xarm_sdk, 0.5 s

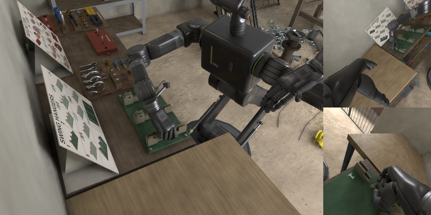R 523 65 19, -1 -1 -100, -5 100 -1, 12, tips 18 28 106, 17 67 107, 7 43 74, -10 41 65, -22 39 59. L 326 367 311, 0 0 -100, -87 49 0, 96, tips 15 12 123, 21 -106 124, 4 -106 125, -13 -107 122, -28 -104 102. Base. Camera 999 546 861, -48 -52 -71, -75 67 2
right.set_servo_cartesian([522.5, 65.0, 18.8, -179.7, -0.3, -177.0])
right.set_gripper_position(110)
right.move_thumb(17.5, 27.6, 106.2)
right.move_index(17.4, 66.6, 107.5)
right.move_middle(6.6, 43.4, 74.1)
right.move_ring(-10.1, 40.7, 65.2)
right.move_little(-21.7, 39.0, 59.2)
left.set_servo_cartesian([326.3, 366.7, 311.0, 179.8, 0.0, -119.3])
left.set_gripper_position(850)
left.move_thumb(15.1, 12.0, 123.1)
left.move_index(21.1, -105.7, 124.2)
left.move_middle(4.0, -106.2, 125.3)
left.move_ring(-12.5, -106.9, 121.5)
left.move_little(-28.1, -104.4, 102.2)
base.move(0.0, 0.0, 0.0)

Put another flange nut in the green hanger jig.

right.set_servo_cartesian([519.0, -3.6, 54.0, -179.6, 2.9, -183.1])
right.set_gripper_position(133)
right.move_thumb(17.6, 25.8, 106.3)
right.move_index(17.4, 68.4, 107.5)
right.move_middle(6.6, 43.5, 74.3)
right.move_ring(-10.1, 41.1, 65.0)
right.move_little(-21.7, 39.4, 59.0)
left.set_servo_cartesian([326.2, 366.4, 311.0, 179.8, 0.0, -119.3])
